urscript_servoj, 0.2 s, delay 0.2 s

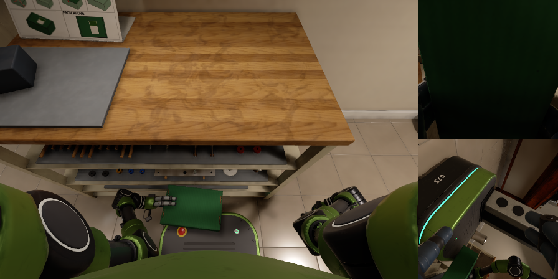R joints 64 12 57 7 -110 143, 147 -429 361, -68 68 -27, -52 -19 83, 92, tips 0 -55 145, 12 54 147, -12 54 147. L joints 42 -7 64 34 -93 -142, 270 168 331, 0 -100 -2, 1 2 -100, 75, tips 0 45 145, 12 -47 147, -12 -46 147. Torso joints 260. Base. Head 0 60. Camera 98 -1 1249, 50 0 -87, 0 -100 0
servoj([1.1155, 0.2017, 0.9865, 0.1184, -1.9152, 2.5037]) # right
rq_move(69) # right
set_thumb([0.000, -0.055, 0.145]) # right
set_index([0.012, 0.054, 0.147]) # right
set_middle([-0.012, 0.054, 0.147]) # right
servoj([0.7274, -0.1271, 1.1152, 0.6019, -1.6289, -2.4755]) # left
rq_move(104) # left
set_thumb([0.000, 0.045, 0.145]) # left
set_index([0.012, -0.047, 0.147]) # left
set_middle([-0.012, -0.046, 0.147]) # left
set_torso([0.260])
set_base([0.000, 0.000, 0.0000])
set_head([-0.0012, 1.0456])

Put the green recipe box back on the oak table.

servoj([1.1154, 0.2023, 0.9850, 0.1184, -1.9141, 2.5037]) # right
rq_move(68) # right
set_middle([-0.012, 0.055, 0.147]) # right
servoj([0.7324, -0.1389, 1.1489, 0.6123, -1.6654, -2.4652]) # left
rq_move(133) # left
set_thumb([0.000, 0.013, 0.139]) # left
set_index([0.012, -0.021, 0.144]) # left
set_middle([-0.012, -0.022, 0.144]) # left
set_head([-0.0029, 1.0457])
